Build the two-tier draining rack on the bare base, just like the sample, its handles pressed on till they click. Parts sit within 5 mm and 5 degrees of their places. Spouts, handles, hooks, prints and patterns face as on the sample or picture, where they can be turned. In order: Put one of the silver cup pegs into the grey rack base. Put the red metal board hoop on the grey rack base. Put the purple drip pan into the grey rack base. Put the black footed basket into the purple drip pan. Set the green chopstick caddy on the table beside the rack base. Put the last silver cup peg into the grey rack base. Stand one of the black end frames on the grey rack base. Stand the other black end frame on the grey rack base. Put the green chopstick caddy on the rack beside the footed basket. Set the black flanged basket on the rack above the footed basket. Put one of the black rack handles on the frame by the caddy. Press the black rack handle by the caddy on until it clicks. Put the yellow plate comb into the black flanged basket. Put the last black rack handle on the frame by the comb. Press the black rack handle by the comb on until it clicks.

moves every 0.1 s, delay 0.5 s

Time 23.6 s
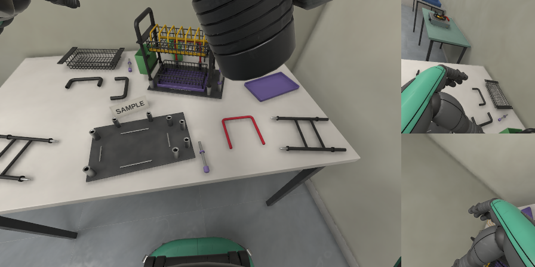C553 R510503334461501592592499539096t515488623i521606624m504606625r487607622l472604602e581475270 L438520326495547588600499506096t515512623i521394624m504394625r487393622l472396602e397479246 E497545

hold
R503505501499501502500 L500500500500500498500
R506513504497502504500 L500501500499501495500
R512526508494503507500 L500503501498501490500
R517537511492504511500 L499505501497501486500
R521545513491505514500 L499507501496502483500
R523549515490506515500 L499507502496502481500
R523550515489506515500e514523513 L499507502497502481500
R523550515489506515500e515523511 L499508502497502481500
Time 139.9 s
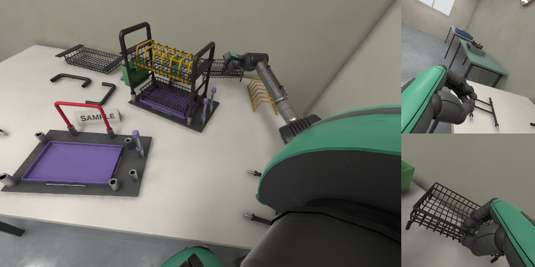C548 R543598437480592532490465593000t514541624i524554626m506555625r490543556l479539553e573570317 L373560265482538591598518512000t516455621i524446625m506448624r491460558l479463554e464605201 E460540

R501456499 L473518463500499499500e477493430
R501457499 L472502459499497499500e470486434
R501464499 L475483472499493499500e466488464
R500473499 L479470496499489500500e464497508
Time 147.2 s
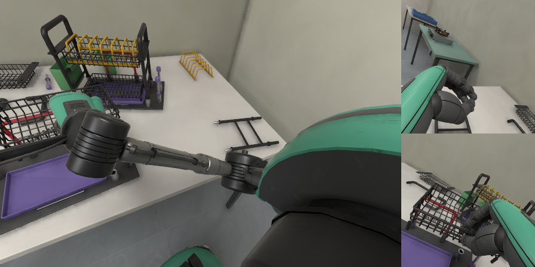C548 R437574311459588526455456578000t514541624i524554626m506555625r490543556l479539553e535592302 L354555252464537586593518531000t516455621i524446625m506448624r491460558l479463554e442603180 E460540

R497524496498501499500
R500512500
hold
R500499500
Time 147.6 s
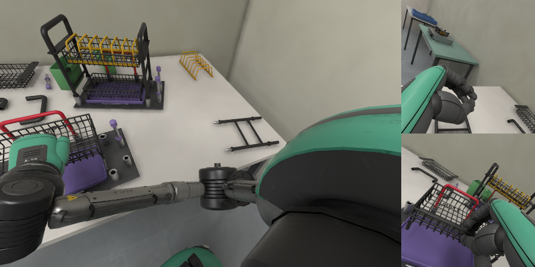C548 R427588296470592527460462584000t514541624i524554626m506555626r490543556l479539553e522594292 L354555252464537586593518531000t516455621i524446625m506448624r491460558l479463554e442603180 E460540

hold
hold
R499500500501500500500
R498502499502500500500
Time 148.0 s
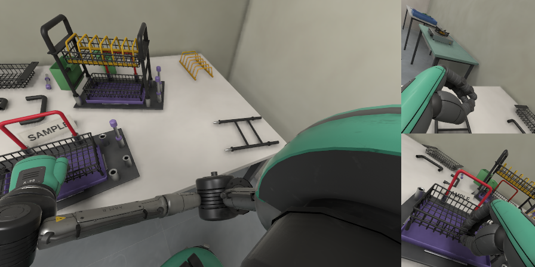C548 R425598293473593524462467586000t514541624i524554626m506555626r490543556l479539553e522596289 L354555252464537586593518531000t516455621i524446625m506448624r491460558l479463554e442603180 E460540

R497503499503500500500
R497504499503500500500
R498506500
R500508500501500500500
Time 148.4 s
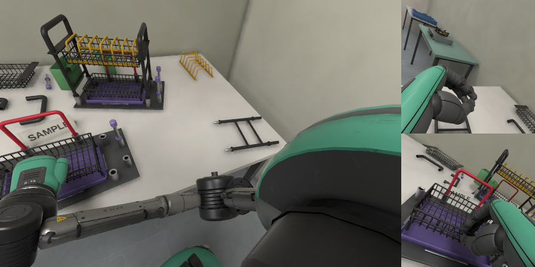C548 R425598293473593524462467586000t514541624i524554626m506555626r490543556l479539553e522596289 L354555252464537586593518531000t516455621i524446625m506448624r491460558l479463554e442603180 E460540

R501510500
R501510500
R500506500
hold
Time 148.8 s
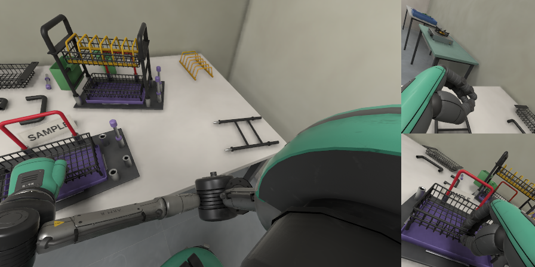C548 R424600293474593527461464585000t514541624i524554626m506555626r490543556l479539553e521596288 L354555252464537586593518531000t516455621i524446625m506448624r491460558l479463554e442603180 E460540

hold
Rt502510497i499494498m500494498
R500500500t501500500i500499500m500499500
Rt500499500i500501500m500501500
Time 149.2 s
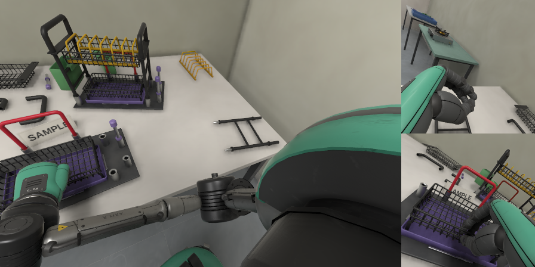C548 R424604293474592528461464585000t514541624i524554626m506555626r490543556l479539553e523597288 L354555252464537586593518531000t516455621i524446625m506448624r491460558l479463554e442603180 E460540

Rt500498500i499501500m500501500
Ri499502499m500502499
Rt500498499i500503499m500503499
Rt500491499i500509499m500508499r500500503l500500502
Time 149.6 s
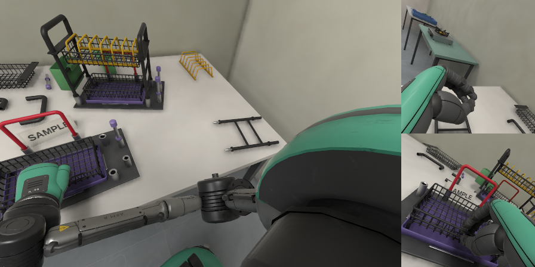C548 R424604293474592528461464585000t515540624i524555626m507556626r490543556l479539553e523597288 L354555252464537586593518531000t516455621i524446625m506448624r491460558l479463554e442603180 E460540

Rt500490500i500509500r500499504l500500503
Ri500506500r500498507
hold
Rr500500503l501500502
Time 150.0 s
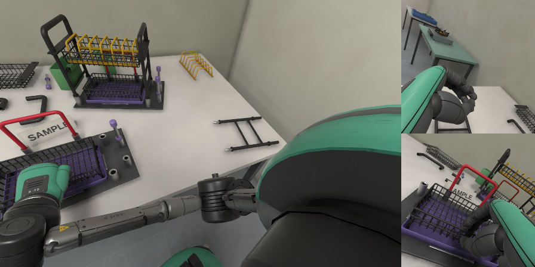C548 R424604293474592528461464585005t514538624i523557626m507558625r490543556l479539553e523597288 L354555252464537586593518531000t516455621i524446625m506448624r491460558l479463554e442603180 E460540

Rt501500500r500500502
Rr500500502
Rl500500501
Rr500500502
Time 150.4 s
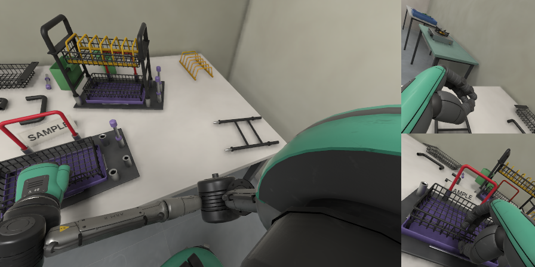C548 R424604293474592528461463585021t514529624i523565625m507565625r490541562l479538556e523597288 L354555252464537586593518531000t516455621i524446625m506448624r491460558l479463554e442603180 E460540

R500498500l500501501
R500490499t500504499i500498499m500498499r500499500
R502481500501500500500t500499500i500501500m499500500r500499500
R511474506504502500500t500504500i500499500m500498500r500500499e498495509
R523473513508504499500t501508498i500497499m500496499r500500498l500500498
R535477521513506499500t501514496i499493498m500494497r500500497
R543484527516507499500t500496501i500501501m500502501r500500501l500500501e529501515
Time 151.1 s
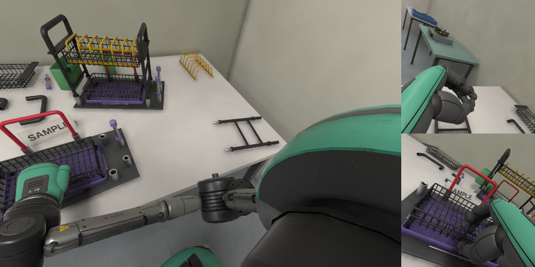C548 R424604293474592528461463585022t515528624i524565625m507565625r490541566l479538559e523597288 L354555252464537586593518531000t516455621i524446625m506448624r491460558l479463554e442603180 E460540

R547488531518508499500t499492502e539507505
R547489531518508499500e545511494
R547489532518508499500m500501500e548511487
R547489532518508499500e549505493
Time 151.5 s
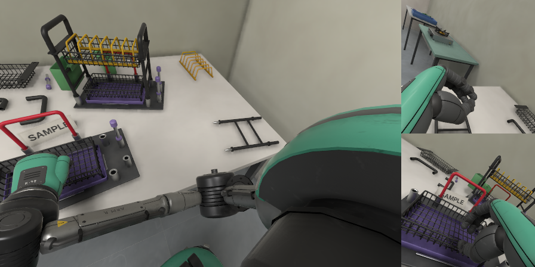C548 R428595296475591533463459584016t515532624i524564625m506563625r490540565l479539559e522595291 L354555252464537586593518531000t516455621i524446625m506448624r491460558l479463554e442603180 E460540

R547490533517508500500
R546490534516508501500
R545490536515508501500
R544489536514508500500e543478519
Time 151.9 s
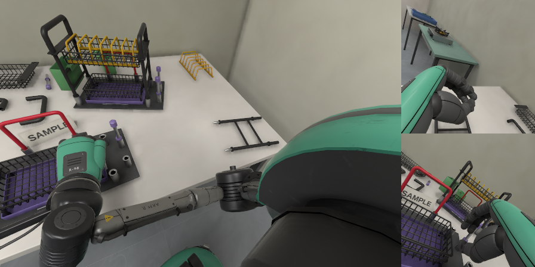C548 R446589308480581556471441575019t515530624i524564626m506565626r490540566l478539559e537597293 L354555252465537586593518531000t516455621i524446625m506448624r491460558l479463554e442603180 E460540

R543488536512509501500e540474518
R543488537511509501500e538472516
R542487538509509501500e536470513
R541488539507509501500e534469512
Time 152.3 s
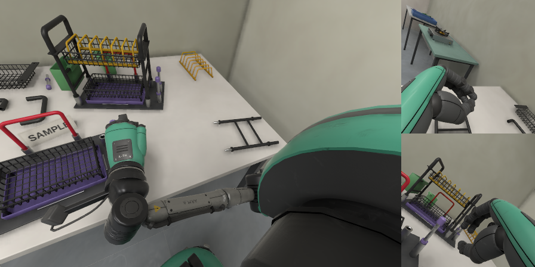C548 R468583324488563576479423561020t515529624i524565626m506565625r490540566l478539560e561594296 L354555252465537586593518531000t516455621i524446625m506448624r491460558l479463554e442603180 E460540

R540486539505509502500e530466512
R540485539503510502500
R541484539500511502500
R541482538498512502500
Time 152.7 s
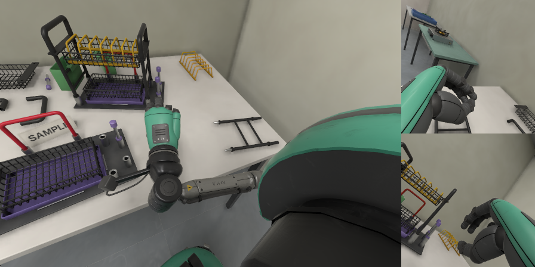C548 R486578339497550587486414549020t515529624i524565626m506565625r490540566l478539560e577583302 L354555252464537586593518531000t516455621i524446625m506448624r491460558l479463554e442603180 E460540

R542481536496514503500
R544479533495515504500
R547477529493516504500e515444509
R547476524492516505500e510417513
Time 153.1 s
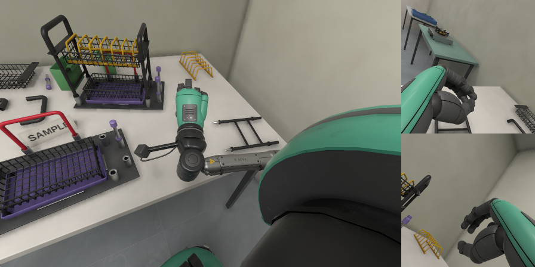C548 R504572355507544589494411545020t515529624i524565626m506565625r490540566l478539560e589568307 L354555252464537586593518531000t516455621i524446625m506448624r491460558l479463554e442603180 E460540

R545476517493516506500e500400509
R544476512495516506500e497408497
R545477507495517506500e500430484
R551474505495519507500
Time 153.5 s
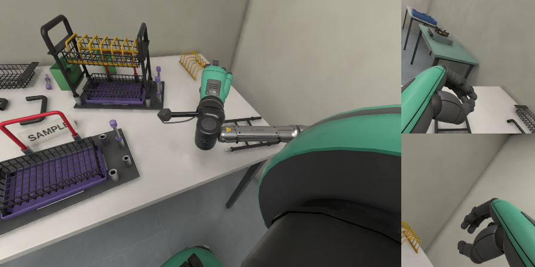C548 R519565368519549585505413548020t515529624i524565626m506565625r490540566l478539560e595556309 L354555252464537586593518531000t516455621i524446625m506448624r491460558l479463554e442603180 E460540

R555473502495520508500
R556471500496520509500
R554473497497519509500
R551475496497518509500
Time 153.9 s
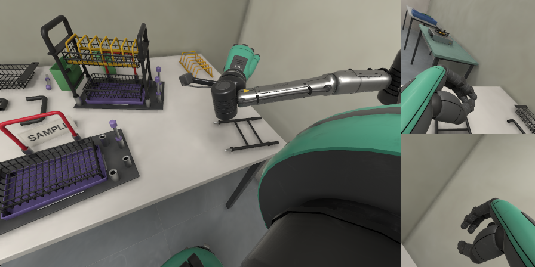C548 R540555375532558575525418552020t515529624i524565626m506565625r490540566l478539560e597514309 L354555252464537586593518531000t516455621i524446625m506448624r491460558l479463554e442603180 E460540

R543479496497516507500
R532484497498512505500e505491481
R520490498499507503500
R509495499
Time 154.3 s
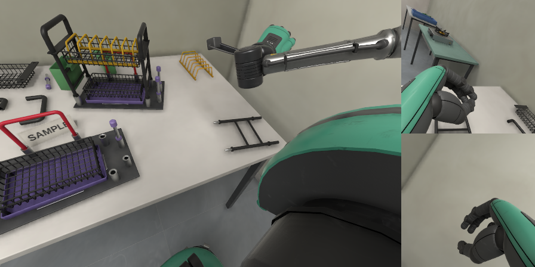C548 R561543375542566563547425547020t515529624i524565626m506565625r490540566l478539560e601500295 L354555252464537586593518531000t516455621i524446625m506448624r491460558l479463554e442603180 E460540

hold
R500500500500501500500
hold
hold
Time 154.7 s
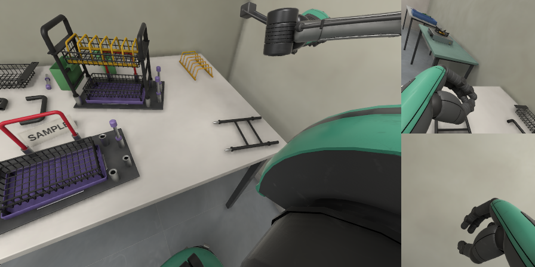C548 R576536374546571552562432539020t515529624i524565626m506565625r490540566l478539560e603496286 L354555252464537586593518531000t516455621i524446625m506448624r491460558l479463554e442603180 E460540

hold
hold
R500500500 B500500502
B501499507
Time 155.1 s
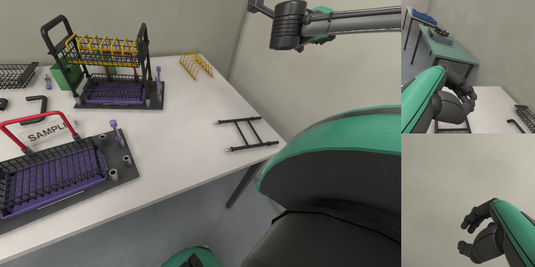C548 R578535373547572551563432538020t515529624i524565626m506565625r490540566l478539560e603496286 L354555252464537586593518531000t516455621i524446625m506448624r491460558l479463554e442603180 E460540

B503498514
B505496523
B506495532
B508493541
B510492548
B511491555
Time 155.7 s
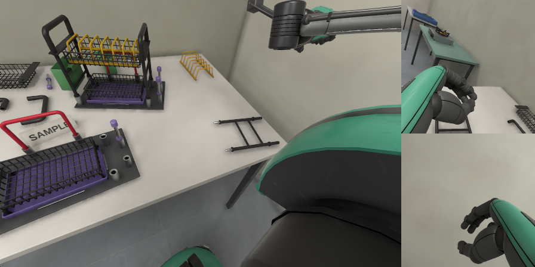C548 R578535373547572551563432538020t515529624i524565626m506565625r490540566l478539560e603496287 L354555252464537586593518531000t516455621i524446625m506448624r491460558l479463554e442603180 E460540

B512491561
B513490568
B515489573
B516489578
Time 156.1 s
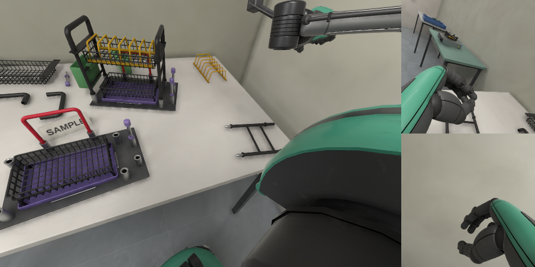C548 R578535373547572551563432538020t515529624i524565626m506565625r490540566l478539560e602496289 L354555252464537586593518531000t516455621i524446625m506448624r491460558l479463554e443603180 E460540

B517488582
B517488585
B517487587
B518487588
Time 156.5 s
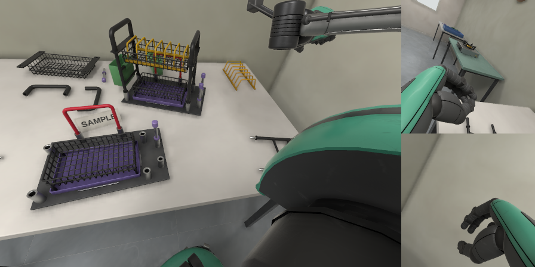C548 R578535373547572551563432538020t515529624i524565626m506565625r490540566l478539560e601496290 L354555252464537586593518531000t516455621i524446625m506448624r491460558l479463554e443603180 E460540

B518487589
B518487589
B518487588
B517487586
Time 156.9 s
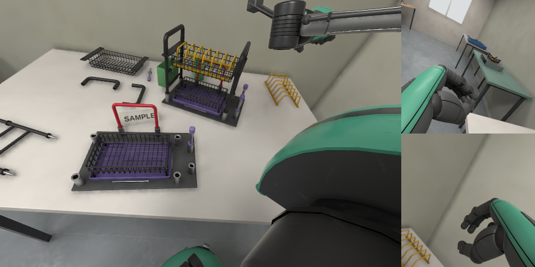C548 R578535373547572551563432538020t515529624i524565626m506565625r490540566l478539560e601496290 L354555252464537586593518531000t516455621i524446625m506448624r491460558l479463554e443603179 E460540

B517488583
B516489579
B515489574
B513490569
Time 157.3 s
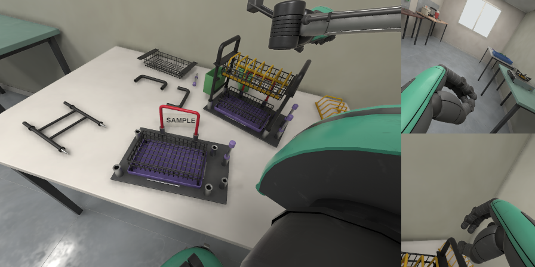C548 R578535373547572551563432538020t515529624i524565626m506565625r490540566l478539560e601496290 L354555252464537586593518531000t516455621i524446625m506448624r491460558l479463554e443603179 E460540

B512490564
B511491557
B510492550
B509494542
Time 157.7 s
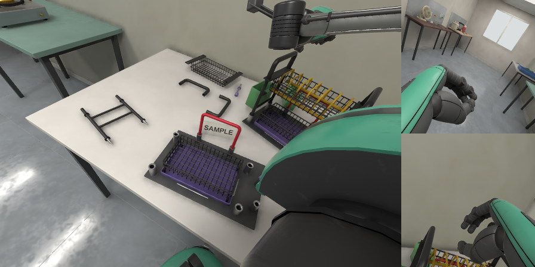C548 R578535373547572551563432538020t515529624i524565626m506565625r490540566l478539560e602496289 L354555252464537586593518531000t516455621i524446625m506448624r491460558l479463554e443603179 E460540

B507495535
B505496526
B503497518
hold
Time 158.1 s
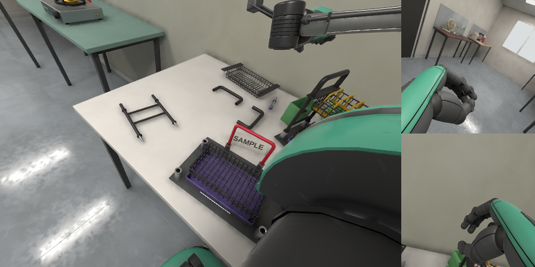C548 R578535373547572551563432538020t515529624i524565626m506565625r490540566l478539560e603496286 L354555252464537586593518531000t516455621i524446625m506448624r491460558l479463554e442603180 E460540

hold
hold
hold
hold
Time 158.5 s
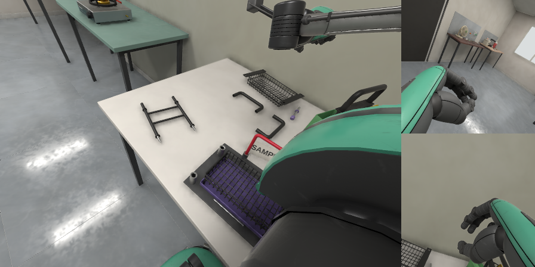C548 R578535373547572551563432538020t515529624i524565626m506565625r490540566l478539560e603496287 L354555252465537586593518531000t516455621i524446625m506448624r491460558l479463554e443603180 E460540

hold
E487500
E461502
E428503
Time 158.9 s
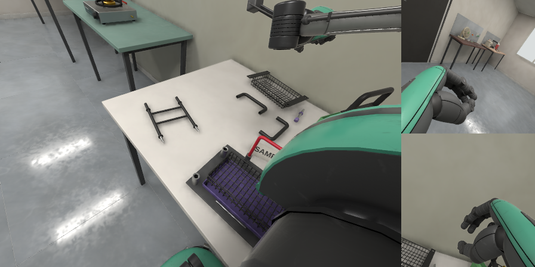C548 R578535373547572551563432538020t515529624i524565626m506565625r490540566l478539560e603496286 L354555252464537586593518531000t516455621i524446625m506448624r491460558l479463554e442603180 E460540

E404504
E400504
E419503
hold
hold
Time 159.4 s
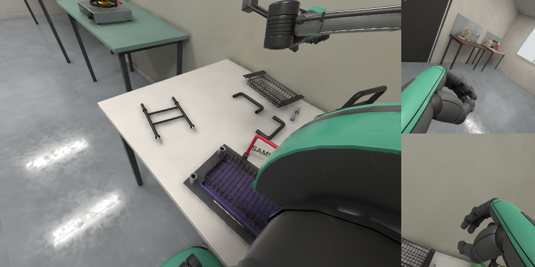C547 R567535379543572555560432542020t515529624i524565626m506565625r490540566l478539560e599496294 L353555241458537583591518538000t516455621i524446625m506448624r491460558l479463554e446603176 E456540

hold
hold
hold
hold
